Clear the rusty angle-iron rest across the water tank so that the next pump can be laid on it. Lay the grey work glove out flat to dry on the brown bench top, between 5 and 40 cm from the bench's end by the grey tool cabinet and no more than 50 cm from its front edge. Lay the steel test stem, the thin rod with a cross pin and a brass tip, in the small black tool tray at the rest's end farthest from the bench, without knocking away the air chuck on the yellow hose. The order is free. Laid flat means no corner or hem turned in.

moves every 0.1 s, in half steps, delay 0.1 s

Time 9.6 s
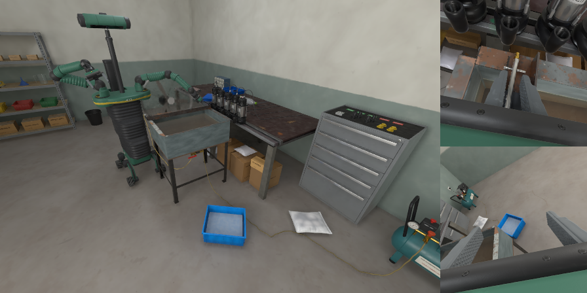C531 R265589626565550443425530441110e146579668 L460681785554576537556500417024e358592785

L503518505
L503510504
hold
hold
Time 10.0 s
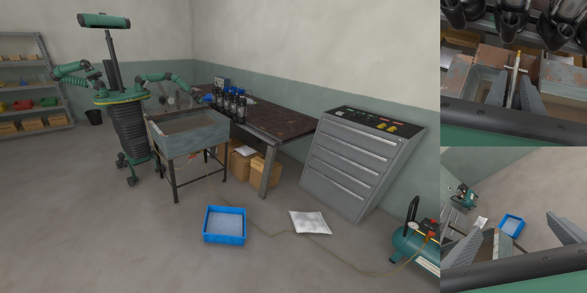C531 R264588626565550443425530441110e146579667 L461685786554575537556500417024e359596784

hold
L500502500500500500476
hold
hold
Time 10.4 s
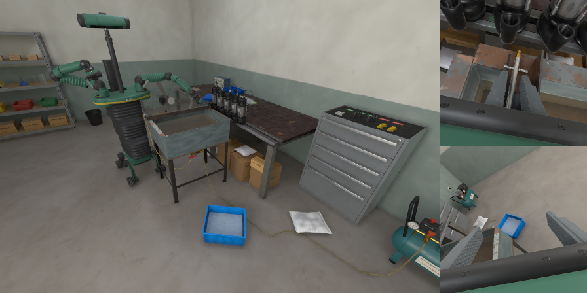C531 R264589626565550443425530441110e146579667 L461685786555575537556500417016e359596784

hold
hold
hold
L498494500
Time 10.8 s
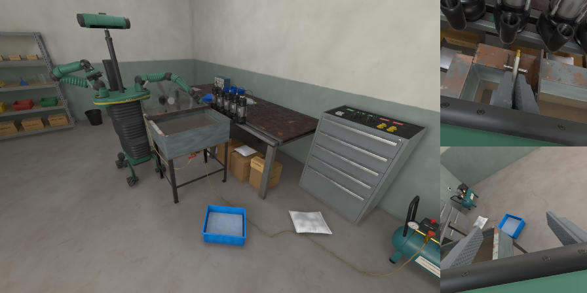C531 R264589626565550443425530441110e146579667 L461685786555575537556500417009e359596784

L496486499
L491470496
L484458491498502500500
L474450481498506500500
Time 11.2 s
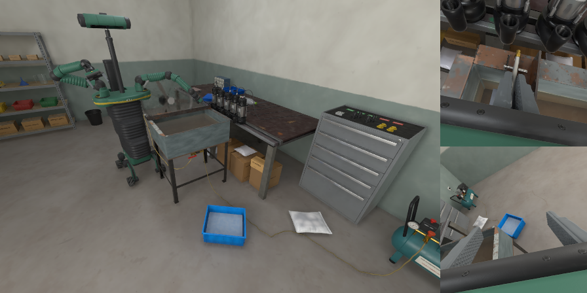C531 R265589626565550443425530441110e146579667 L460681785555575537556500417009e359594785

L465448470500512500500
L457450458500520500500
L447456447500526502500
L434464438500532502500
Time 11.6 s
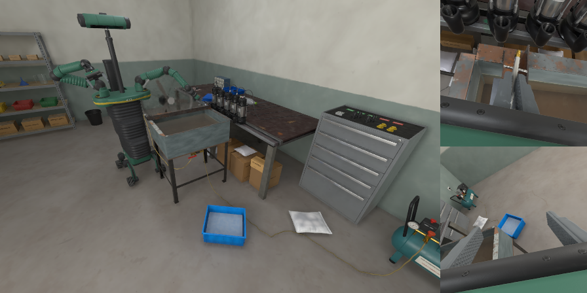C531 R265589626565550443425530441110e146579668 L453672778559575530546500411009e355581788

L429470431500536500500
L426472427500538500500e463446518
L425474423498538502500
L424478424498540502500
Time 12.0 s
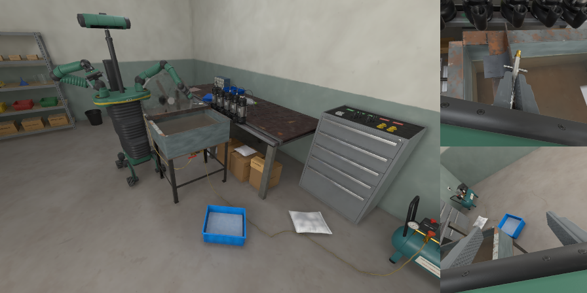C531 R264589626565550443425530441110e146579667 L439666763564575515522500402009e347567791

L421480422500540500500
L416486417500540500500
L413490413500540500500
L411496414500540502500e485484507
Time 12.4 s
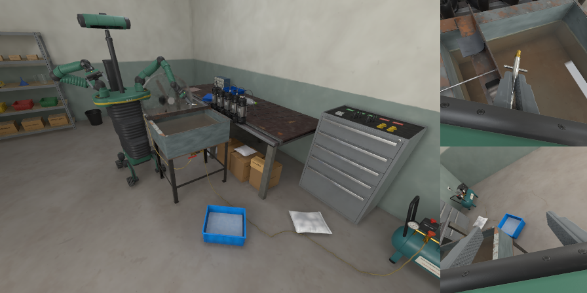C531 R264589626565550443425530441110e146579667 L422663747566575496493500400009e341559793

L409500414498540502500e491492508
L409504412498540500500
L409504414498540500500
L409504412500540500500
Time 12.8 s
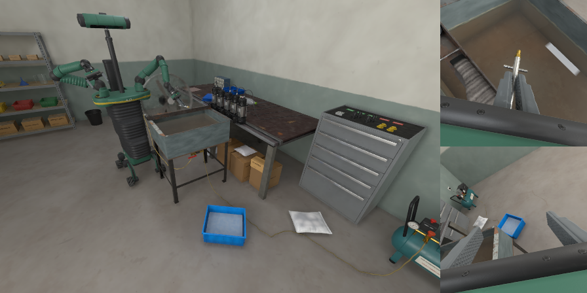C531 R264589626565550443425530441110e146579667 L403664729562575478466500406009e338556794

L407502413500540500500
L407502414498540500500
L407502414498540500500
L408504416500540500500
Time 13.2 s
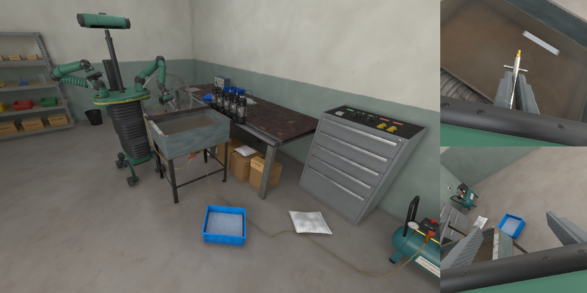C531 R264589626565550443425530441110e146579667 L384665710553575461441500420009e340557791

L408504416500540500500
L406504417498540500500
L406502417498538500500
L406502419500538502500
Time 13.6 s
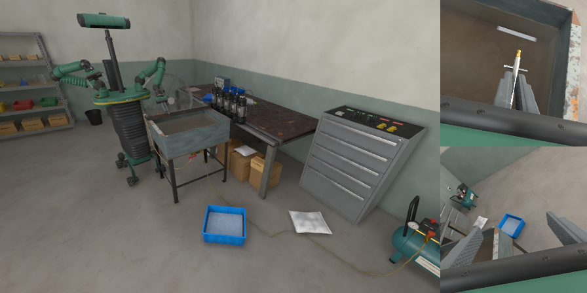C531 R264589626565550443425530441110e146579667 L365667693540575448420500440009e344560784

L406502419500536502500
L407502421498532500500
L411502424498526500500
L436500445500518500500
